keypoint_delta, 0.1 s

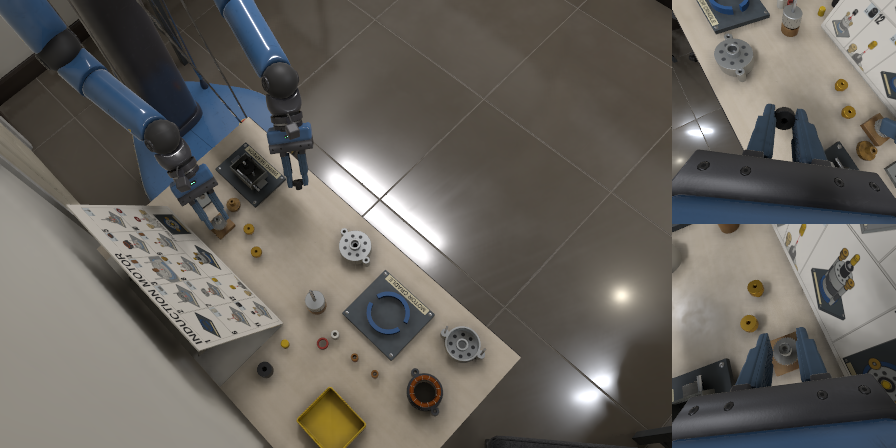R -392 1295 547, 39 71 -58, -84 1 -55, 31. L -194 1237 610, 8 69 -72, -99 1 -11, 23. Base. Camera 2146, -8 92 37, 100 9 0

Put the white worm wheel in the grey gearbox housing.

R500500500474500483526500517 L500500500509500501491500499 B500500500
